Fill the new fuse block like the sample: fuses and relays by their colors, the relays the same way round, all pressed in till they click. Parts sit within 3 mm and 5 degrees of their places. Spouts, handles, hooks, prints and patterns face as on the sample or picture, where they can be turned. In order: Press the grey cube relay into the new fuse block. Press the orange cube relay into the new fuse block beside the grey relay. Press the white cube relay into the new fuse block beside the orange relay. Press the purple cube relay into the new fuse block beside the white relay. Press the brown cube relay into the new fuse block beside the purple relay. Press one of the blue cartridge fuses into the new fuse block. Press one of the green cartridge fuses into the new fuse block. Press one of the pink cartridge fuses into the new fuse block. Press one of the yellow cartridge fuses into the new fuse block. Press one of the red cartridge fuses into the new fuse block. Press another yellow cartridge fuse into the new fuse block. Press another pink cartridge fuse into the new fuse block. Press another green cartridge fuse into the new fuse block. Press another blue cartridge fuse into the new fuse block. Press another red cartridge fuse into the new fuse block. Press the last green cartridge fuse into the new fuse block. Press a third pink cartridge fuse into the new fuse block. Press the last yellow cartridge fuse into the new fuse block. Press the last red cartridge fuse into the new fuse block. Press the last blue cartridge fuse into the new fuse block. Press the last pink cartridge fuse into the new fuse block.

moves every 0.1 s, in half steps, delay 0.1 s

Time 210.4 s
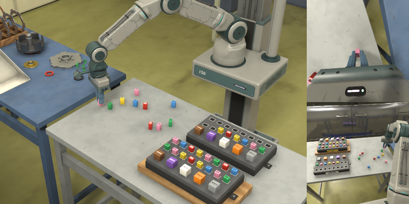C534 R448765641500600500447500585012e520666679

R604468455500452500500
R612484451500448500500
R613490452500446500500
R614492450501444498500
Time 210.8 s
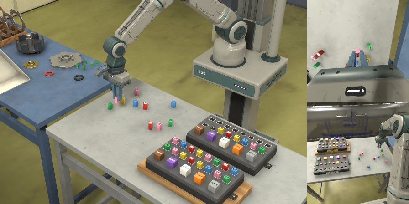C534 R470758632499600500420500561012e531653678

R614492450501442498500
R613492452500440500500
R615494453500440500500
R614494450500440500500
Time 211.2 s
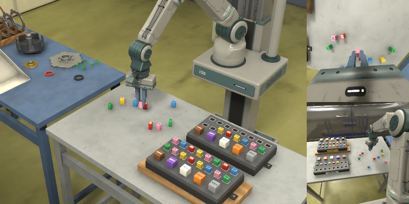C534 R494757621500600500402500521012e541647677

R614492450500440500500
R613492452500440500500
R613492452501442498500
R612494451501444498500
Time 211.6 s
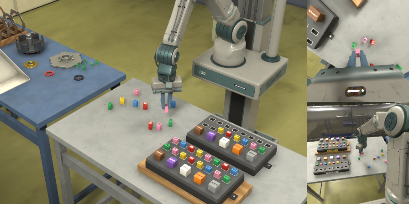C534 R519756610499600500403499477012e549644674

R612494451500446500500
R613492452498448499500
R612494451498450499500
R597504458500458500500
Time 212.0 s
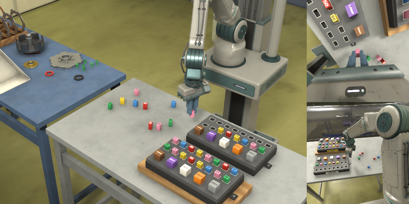C534 R543754600500600500419500441012e555643669

R576516467500468500500
R545526480498482499500
R520530492498492499500
R504522498
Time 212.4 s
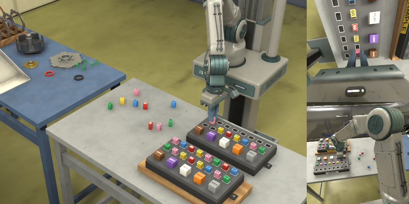C534 R557758594500600500433500426012e557646664

R500512500
hold
hold
R500500500
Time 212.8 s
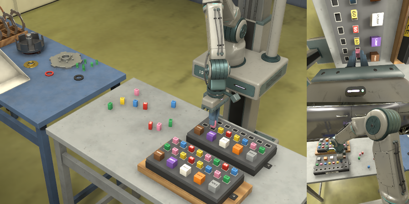C534 R557761593500600500433500425012e557647663

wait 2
R500504500502500501500
R500508500
R500514500
R499516502
R499526502
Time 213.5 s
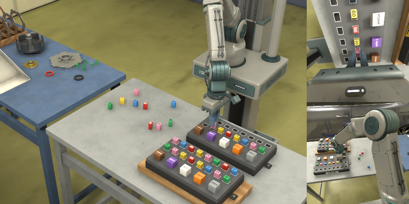C534 R557763593499600500433500425012e557648661

R500532500
R500532500
R500532500
R500528500
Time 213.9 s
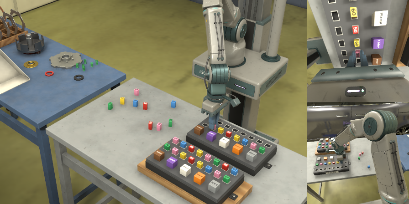C534 R557765593499600500434499425012e557649660

hold
hold
R499518502
R499510502
R500502500
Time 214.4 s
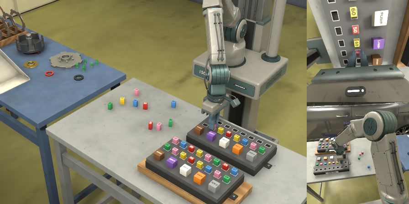C534 R557765593499600500434500425012e557649660

R500498500
hold
hold
R500498500500500500510
hold
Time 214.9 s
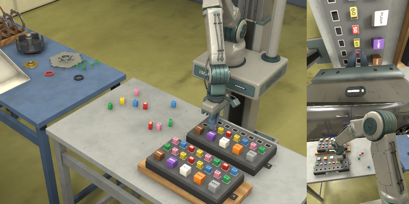C534 R557765593499600500434500425018e557649660

hold
hold
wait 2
R499484502
R495466504500502500500
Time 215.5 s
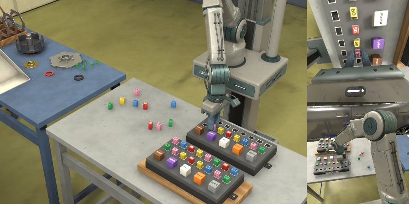C534 R557765593499600500433500425022e557648661

R467456516500510500500
R435460531500522500507
R407478543500532500500
R393494553500538500500
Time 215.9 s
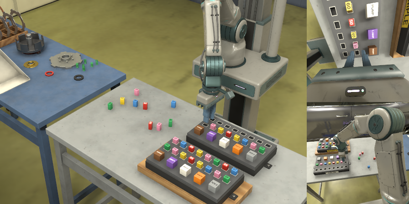C534 R548756598499600500426500433022e555644669

R387504555501542498500e461498536
R385504554500544500500e458502532
R386504553500544500500e464506528
R388504554500546500500
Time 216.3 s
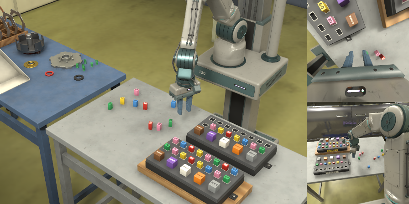C534 R524757610500600500409500459029e547644676

R385504554500546500500
R385504554500546500500
R388506554500546500500
R388504554500546500500
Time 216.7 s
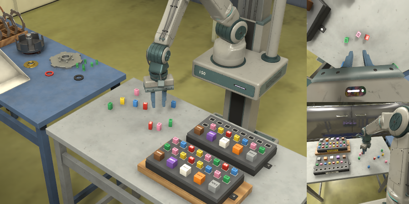C534 R500758621501600500400501492029e539647680

R386504553500546500500
R385504554502544501500
R386504553502542501500
R389506552499538502500
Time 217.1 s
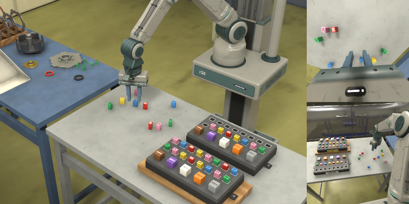C534 R475758633500600501403500525029e529653682

R405514546499532502500
R425524538500526500500
R456530521500516500500
R479532510
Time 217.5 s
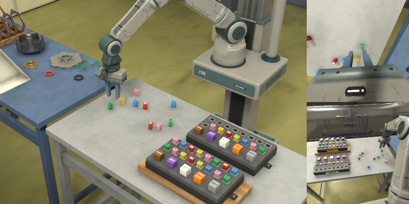C534 R457762642501600500411501546029e521662684

R494522501499502502500
R499512497
R501504498
hold
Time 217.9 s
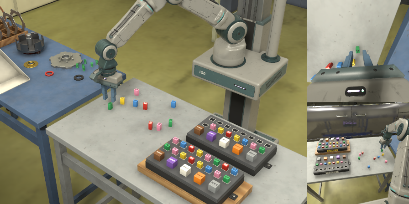C534 R455766642500600500412500548029e520663683

R502500501
hold
R500502500
R500516500
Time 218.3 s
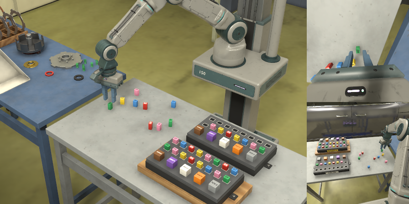C534 R456766643500600500412500548029e520663683

R500530500
R500532500
R500524500
R500512500
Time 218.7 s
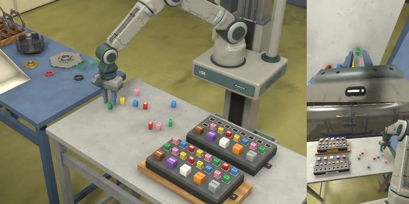C534 R455772642500600500412500548029e518666682

R500504500
hold
R500500500500500500471
hold
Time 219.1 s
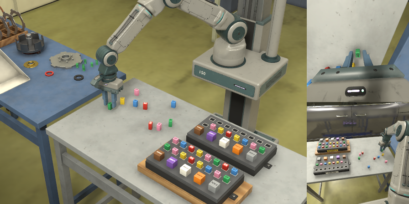C534 R455773642500600500412500548028e518666682

hold
hold
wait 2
R500484500
R507468497500504500500
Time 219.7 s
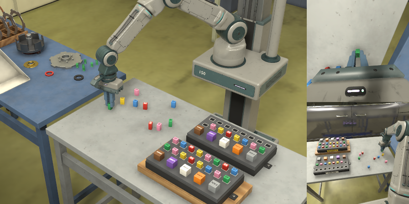C534 R455773642500600500412500548012e518666682

R529454486500516500500
R559452475501530498500
R584462463503542499500
R601478455500550500500
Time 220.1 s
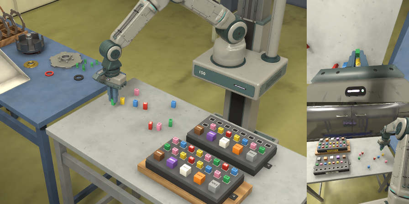C534 R464763639500600500421500561012e527657680

R606488452500556500500
R608488453501558498500
R608488453501560498500
R608488453500562500500
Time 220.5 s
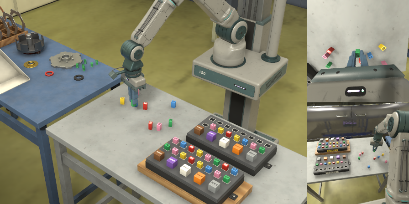C534 R486761628500600500452500588012e543648673

R607486454500562500500
R606488452499562497500
R606488452499562497500
R605488453501562498500
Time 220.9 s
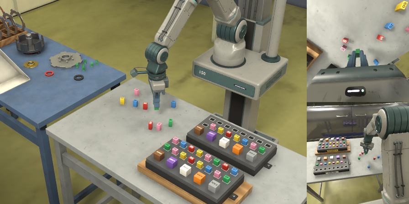C534 R509758618500600500496500600012e558643668

R608488453500562500500
R608488453500560500500
R606488452501556498500
R602492454501552498500
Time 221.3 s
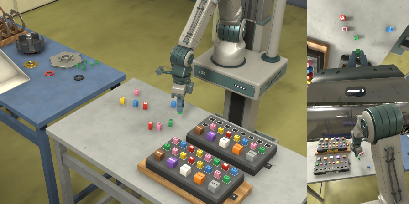C534 R532755608500600500539500592012e572641664

R590502460500544500500
R572512469500534500500
R541524482500522500500
R517530492498510499500
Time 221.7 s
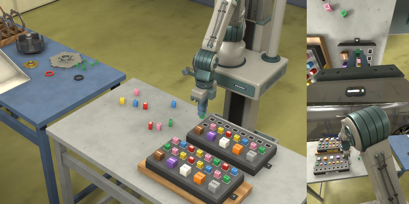C534 R550756600500600500564500577012e581642660

R504522498
R500510500
R500504500500500500500
hold
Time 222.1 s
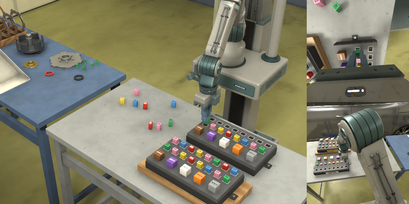C534 R551760599500600500566500575012e581643659

hold
hold
R498504499502502501500
R498508499
R500514500
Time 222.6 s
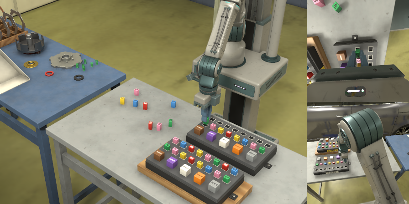C534 R551761599500600500567500574012e581644658

R499516502
R499526502
R499534502502500501500
R499534502
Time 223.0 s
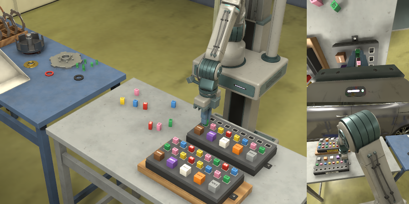C534 R551764599500600500567500574012e580646656

R499532502
R499528502
hold
hold
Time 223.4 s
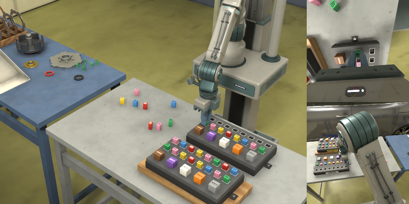C534 R551765599499600501567500574012e580646655

R499518502
R499510502
R500504500
R500498500500500500500
Re493496503
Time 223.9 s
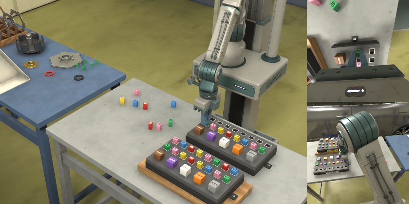C534 R551765599499600501567500574012e581646656

hold
hold
hold
R499498502500500500510
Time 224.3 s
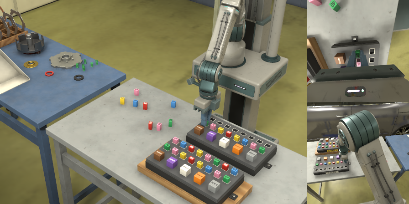C534 R551765599499600501567500574012e580646656

hold
R500498500
hold
hold
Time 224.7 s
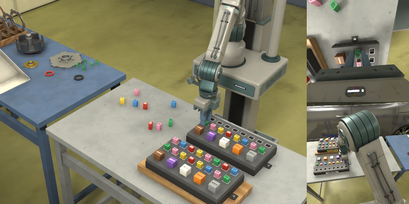C534 R550765599499600501567500574022e580645656

hold
R500484500
R497468505
R482458529500496500500
R466462557500490500507
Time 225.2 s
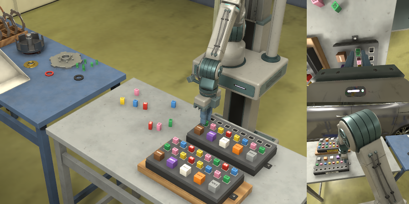C534 R550760600499600501566500575022e580642660

R450478580500486500500
R442496591500484500500
R439506596500482500500
R439508599501482498500
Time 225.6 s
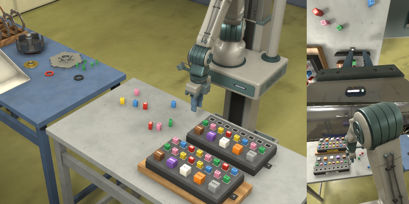C534 R538757620499600500557501582029e575636671

R439508599501482498500
R440510595500482500500
R449518581500486500500
R461526563500490500500
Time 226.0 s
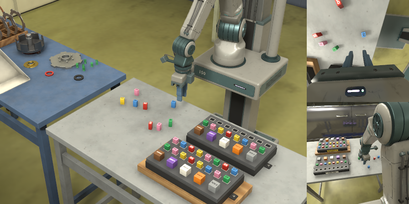C534 R526759638500600500547500588029e568634679

R478534536500494500500
R490532515500496500500
R498522503
R500510500
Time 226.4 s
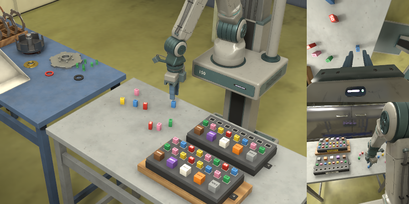C534 R522765645500600500543500590029e563636678

hold
R500502500
hold
R500500500
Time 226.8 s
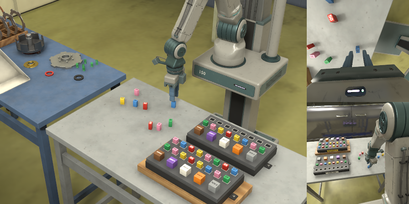C534 R522766645500600500543500590029e563636677

R500502500
R498516499500498500500
R497532501500496500500
R499534502
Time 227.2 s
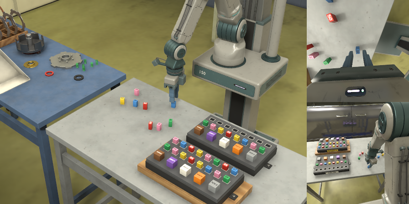C534 R522771645500600500541500591029e561638675

R499524502
R500512500
R500504500
hold
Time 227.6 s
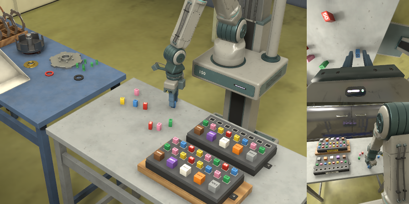C534 R522773645500600500541500591029e559639673

R500500500500500500471
R500500500
hold
hold
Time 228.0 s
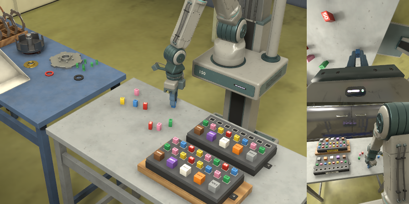C534 R522773645500600500541500591012e559639673

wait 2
R500484500
R502466497
R521448480500502500500
R544440460500504500500
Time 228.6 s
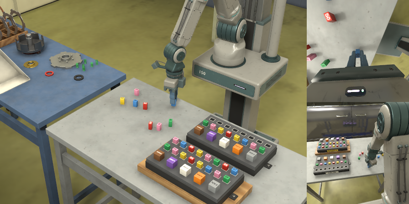C534 R523768644500600500542500591012e563636676

R569448436500506500500
R583468421500508500500
R592484413501510498500
R594490412501510498500
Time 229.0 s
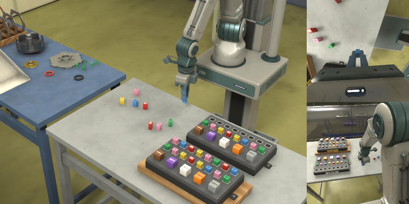C534 R538759630500600500546500589012e575634675

R593492414500510500500
R593492414500510500500
R593492414498510499500
R595492412498510499500
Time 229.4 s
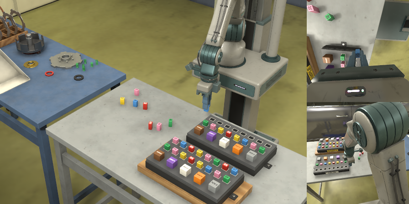C534 R560757609500600500554500584012e584637668

R593492414500510500500
R593492414500510500500
R592492413498510499500
R592492413498510499500
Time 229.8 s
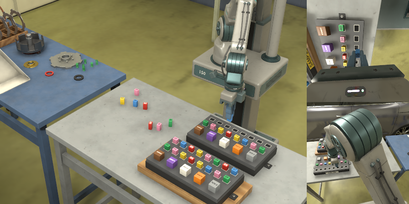C534 R580755590500600500560500580012e594643659

R592492413500510500500
R592494415500508500500
R580504426498508499500
R562514441498506499500
